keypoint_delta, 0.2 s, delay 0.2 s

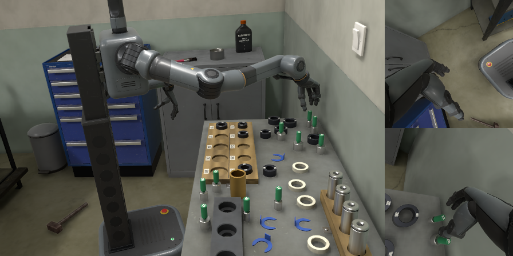R 449 590 1421, 14 98 -15, 69 1 72, 59, tips 16 9 123, 27 84 124, 6 85 125, -13 40 67. L -217 768 1885, -63 78 -7, -75 -62 -24, 96, tips 17 13 122, 29 -106 123, 6 -107 125, -18 -107 121. Base. Camera 1543, -3 42 91, 100 8 0

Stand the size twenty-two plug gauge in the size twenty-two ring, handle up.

R502504503499501498504500505t500500500i500499500m500501500r500500500 L500500500 B500500500
